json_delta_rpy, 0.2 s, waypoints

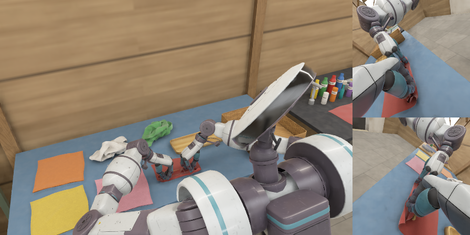R 688 -42 832, 0 0 -100, 0 100 0, 0, tips 18 53 153, 30 61 154, 5 62 154. L 692 106 828, 1 -1 -100, 0 100 -1, 0, tips 22 -57 151, 30 -69 154, 7 -58 153. Base. Camera -342 420 1898, 78 -30 -55, -38 -92 -4

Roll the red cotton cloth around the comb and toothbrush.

{"right": {"position": {"x": -9.0, "y": -0.6, "z": 0.3}, "rotation": {"roll": 0.4, "pitch": 0.4, "yaw": 0.0}, "thumb": {"thumb_x": 7.6, "thumb_y": 32.8, "thumb_z": -15.6}, "index": {"index_x": -2.2, "index_y": -22.7, "index_z": -11.2}, "middle": {"middle_x": 2.0, "middle_y": -10.3, "middle_z": -5.5}}, "left": {"position": {"x": -8.4, "y": 1.2, "z": -0.1}, "grip": 0.01, "thumb": {"thumb_x": 4.3, "thumb_y": -27.3, "thumb_z": -13.9}, "index": {"index_x": -0.8, "index_y": 20.0, "index_z": -8.9}, "middle": {"middle_x": 0.0, "middle_y": 8.3, "middle_z": -4.6}}, "base": {"forward": 0.7, "left": -0.3, "turn_left": 0.0}}
